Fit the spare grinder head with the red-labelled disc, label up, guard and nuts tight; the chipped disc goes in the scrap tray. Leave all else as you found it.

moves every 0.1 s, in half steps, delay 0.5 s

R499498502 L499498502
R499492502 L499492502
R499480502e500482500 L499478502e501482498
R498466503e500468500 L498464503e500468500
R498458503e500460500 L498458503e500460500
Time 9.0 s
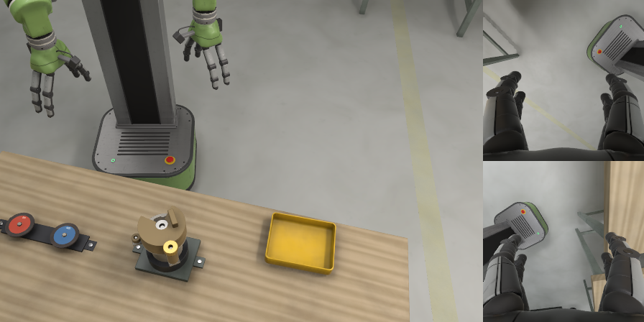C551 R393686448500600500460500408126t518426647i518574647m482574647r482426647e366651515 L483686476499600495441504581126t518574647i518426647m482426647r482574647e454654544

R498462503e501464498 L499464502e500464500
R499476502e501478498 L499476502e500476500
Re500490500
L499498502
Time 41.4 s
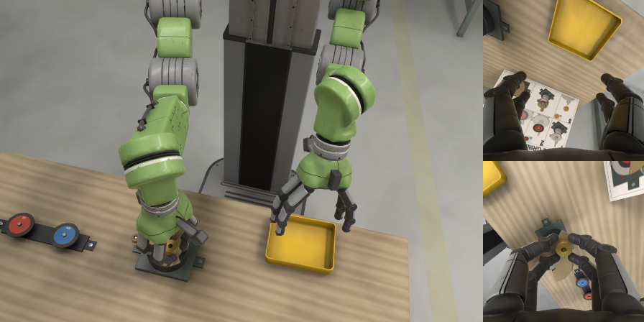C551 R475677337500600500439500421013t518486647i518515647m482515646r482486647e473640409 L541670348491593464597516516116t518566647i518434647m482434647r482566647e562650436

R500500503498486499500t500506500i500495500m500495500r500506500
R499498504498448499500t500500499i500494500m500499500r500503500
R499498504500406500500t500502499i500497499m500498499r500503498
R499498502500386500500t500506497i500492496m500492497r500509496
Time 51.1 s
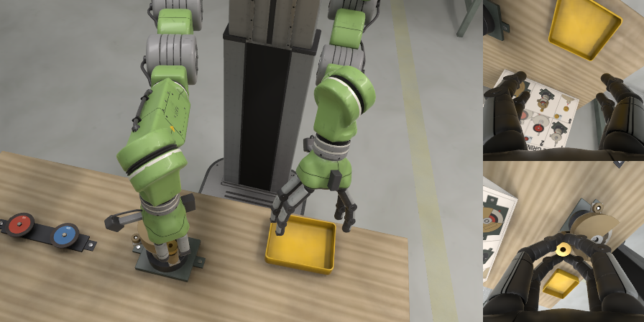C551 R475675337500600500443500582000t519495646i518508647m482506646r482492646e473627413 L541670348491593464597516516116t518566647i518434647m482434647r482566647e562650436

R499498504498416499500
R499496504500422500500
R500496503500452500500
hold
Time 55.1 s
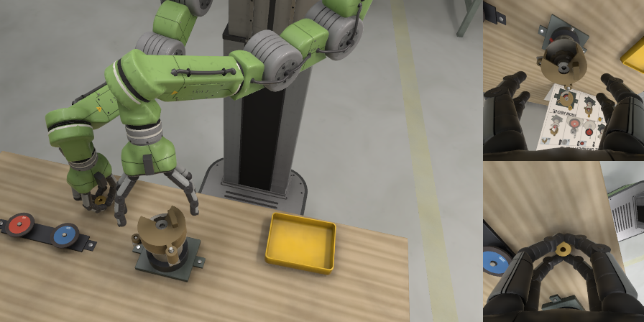C551 R424712384500600500562500579000t519494646i518507647m482506647r482492646e458658453 L469669352508593464598500521116t518566647i518434647m482434647r482566647e522634420

R503498500
L504500501
hold
Rt499503499i500502500r500498500 L503498502
hold
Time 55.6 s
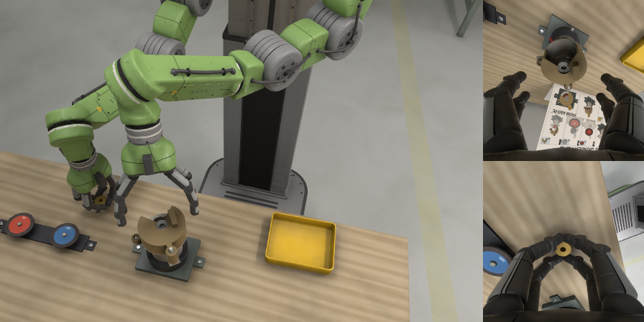C551 R424713384500600500562500579000t519494646i518507647m482506647r482492646e458658453 L469669351508593464598500521116t518566647i518434647m482434647r482566647e522634420

hold
Ri500502500m500497499r500498500
Rt499502499m500498499
Ri500502500
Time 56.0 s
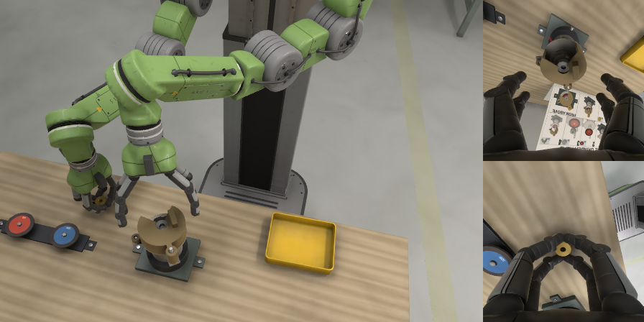C551 R424713383500600500562500579000t519495646i518508647m482506647r482492647e458658453 L469669351508593464598500521116t518566647i518434647m482434647r482566647e522634420

Rt499501500r500498500
hold
Ri500502500
Rr500498500
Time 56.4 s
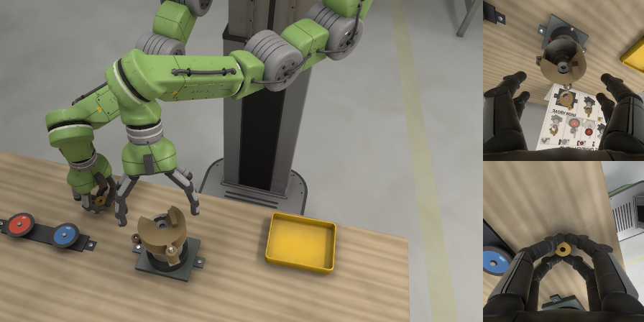C551 R424713383500600500562500579000t519495646i518511647m482505646r482489647e458658453 L469669351508593464598500521116t518566647i518434647m482434647r482566647e522634420

Rt499502499
Ri500502500
Rr500498500
Rt500498500m500502500
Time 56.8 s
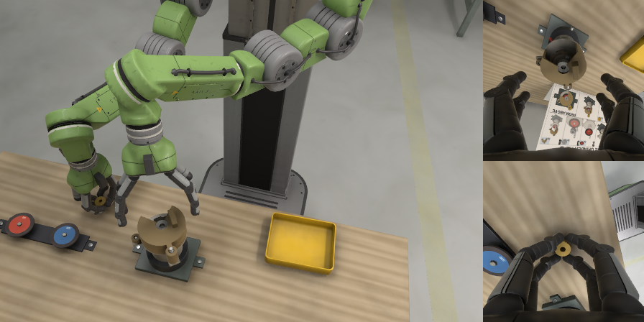C551 R424713383500600500562500579002t519494647i518513647m482506646r482487647e458658453 L469669351508593464598500521116t518566647i518434647m482434647r482566647e522634420

Ri500502500
Rt500498500r500498500
Rt500498500m500502500
Ri500502500
Rt499498500m500502500r500498500
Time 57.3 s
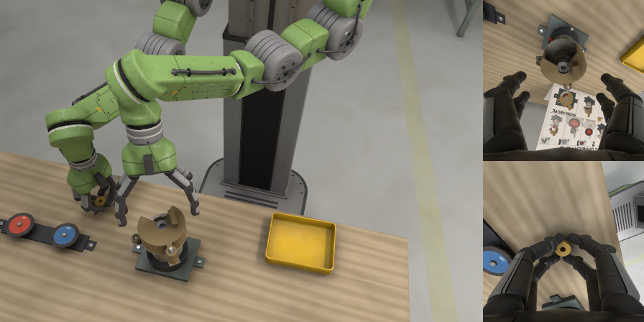C551 R424713383500600500562500579004t519494647i518515647m482506646r482485647e458658453 L469669351508593464598500521116t518566647i518434647m482434647r482566647e522634420

Rt499498500
Ri500502500m500502500
Rt499498500r500498500
Rt500498500
